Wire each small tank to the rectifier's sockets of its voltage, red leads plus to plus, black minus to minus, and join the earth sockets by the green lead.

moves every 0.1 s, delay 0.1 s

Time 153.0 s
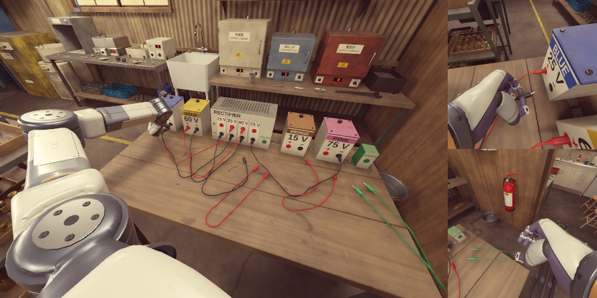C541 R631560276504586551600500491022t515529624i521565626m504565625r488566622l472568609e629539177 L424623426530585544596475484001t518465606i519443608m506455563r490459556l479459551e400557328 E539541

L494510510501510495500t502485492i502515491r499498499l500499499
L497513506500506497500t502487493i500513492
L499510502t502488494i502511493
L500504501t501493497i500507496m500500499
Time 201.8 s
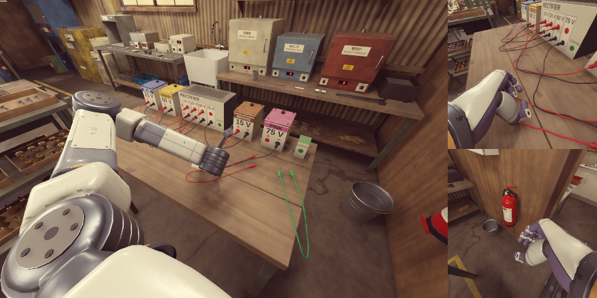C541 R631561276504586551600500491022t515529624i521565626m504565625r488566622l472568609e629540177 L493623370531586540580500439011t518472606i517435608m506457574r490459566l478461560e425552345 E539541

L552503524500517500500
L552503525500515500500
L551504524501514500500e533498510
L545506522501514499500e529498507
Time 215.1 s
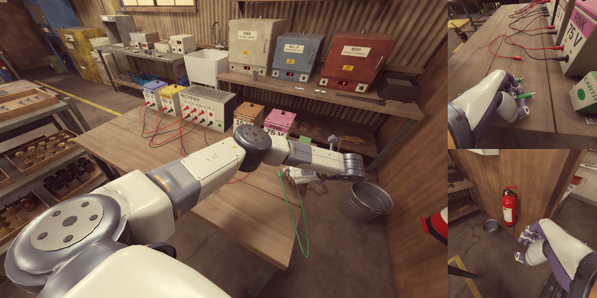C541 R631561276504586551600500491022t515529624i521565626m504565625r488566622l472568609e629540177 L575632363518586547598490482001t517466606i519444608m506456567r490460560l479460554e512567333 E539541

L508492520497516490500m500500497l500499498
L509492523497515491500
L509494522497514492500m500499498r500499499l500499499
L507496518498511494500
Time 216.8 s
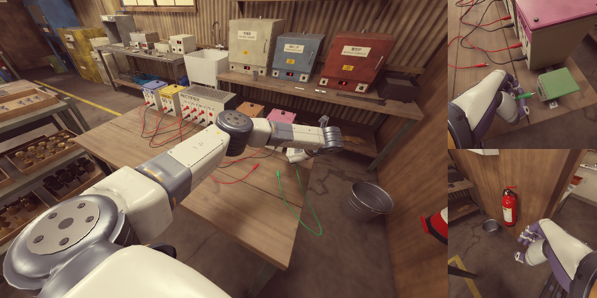C541 R631561276504586551600500491022t515529624i521565626m504565625r488566622l472568609e629540177 L583628380543586527585471457001t517466606i519444608m506455563r490458556l478458551e507564337 E539541

L503500505
L503500504
hold
L501500502
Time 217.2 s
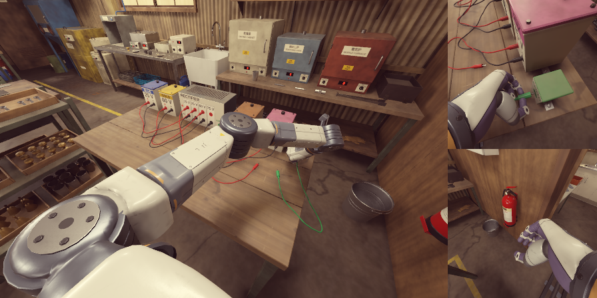C541 R631561276504586551600500491022t515529624i521565626m504565625r488566622l472568609e629540177 L585628382543586528585471457001t517466606i519444608m506455563r490458556l478458551e509564336 E539541

Lt501492496i502508495r500499499
L501500502t501490495i502510494
Lt501489494i501511493
Lt501487493i501513492
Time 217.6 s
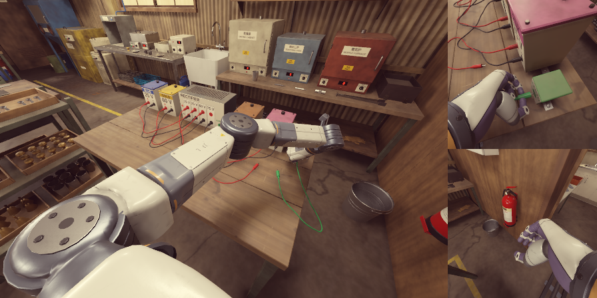C541 R631561276504586551600500491022t515529624i521565626m504565625r488566622l472568609e629540177 L585628382543586528585471457001t517466606i520444608m506455563r490457556l478458551e509564336 E539541

Lt502486492i502514491
Lt502490495i502510494
Lt502492496i502509495
L501499502499500500500t502489495i503511494
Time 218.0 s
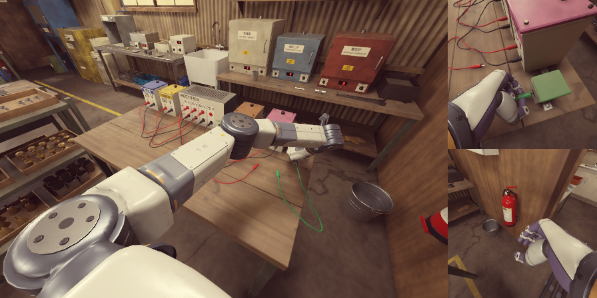C541 R631561276504586551600500491022t515529624i521565626m504565625r488566622l472568609e629540177 L585628382543586528585471457001t517465606i519444608m506455563r490457556l478458551e509564336 E539541

L503499504498500501500t502489494i503512493
L505498506t502486492i500515490
L507498506t503484491i498517487
L505500508t505482489i505519486
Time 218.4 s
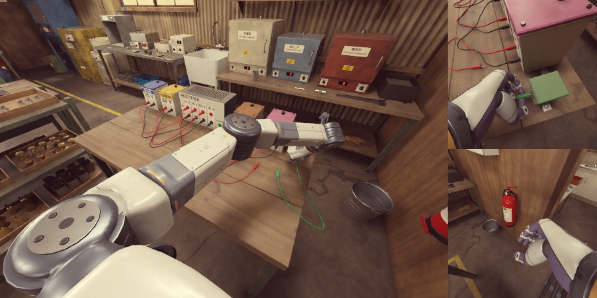C541 R631561276504586551600500491022t515529624i521565626m504565625r488566622l472568609e629540177 L586628384542587526586471457000t515465605i518443608m506455563r490457556l478458551e512565334 E539541

L506500509t505480488i505521484
L506500510t506478487i506523482
L506499509t506477485i506524480
L506499509i506524481
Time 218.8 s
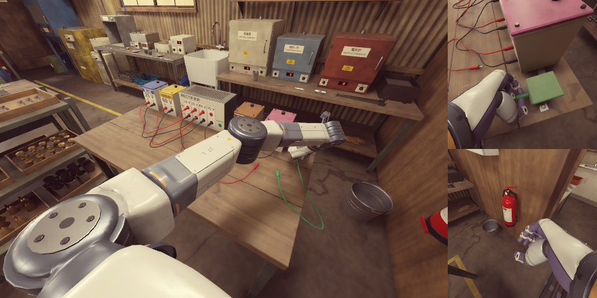C541 R631561276505586551600500491022t515529624i521565626m504565625r488566622l472568609e630540178 L587628385542587526586471458000t514464605i518443608m506455563r490457556l478458551e515565332 E539541

Lt507477485
hold
hold
hold
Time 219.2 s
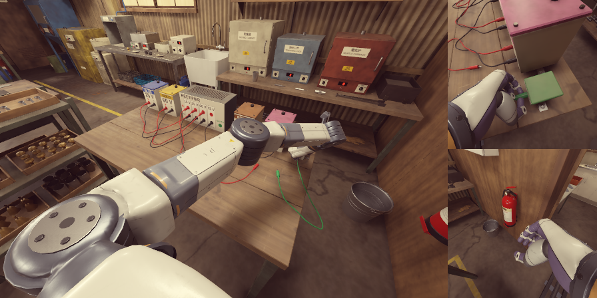C541 R631561276505586551600500491022t515529624i521565626m504565625r488566622l472568609e630540178 L588628386542587526586471458000t513463604i518442608m506455563r490457556l478458551e516565332 E539541

L501500503
L499500499t506483490i504520487
L498501497t502494497i502507496
Lt499501499i500499500
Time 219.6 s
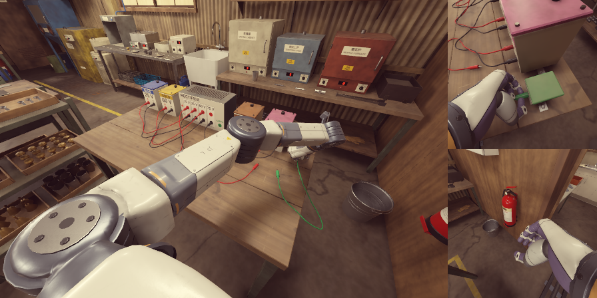C541 R631561276504586551600500491022t515529624i521565626m504565625r488566622l472568609e629540177 L587628385542587527586471457000t514464605i519443609m506455563r490457556l478458551e512565333 E539541

Lt498503500i499497500
L499500498t498505500i499495500
L497495496t501508501i498492499m500501505r500502504l501502503
L493489495501499501500t503505501i499493499m500501506l500501503
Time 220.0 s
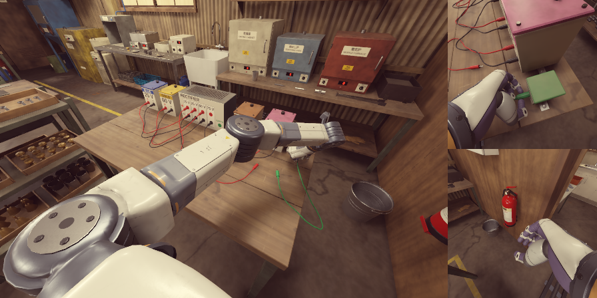C541 R631561276504586551600500491022t515529624i521565626m504565625r488566622l472568609e629540177 L586628384542587526586471457008t513470605i518437608m506456564r490457556l478459552e511564334 E539541

L485484488502496503500t504502501i500497499m500500506r500502507l500502505
L477484480503494505500m500500506r500500504l500501503
L470492472505492507500i500501500m500500505r500500502
L466502467506489509500t501500500m500500504r500500502l501500502
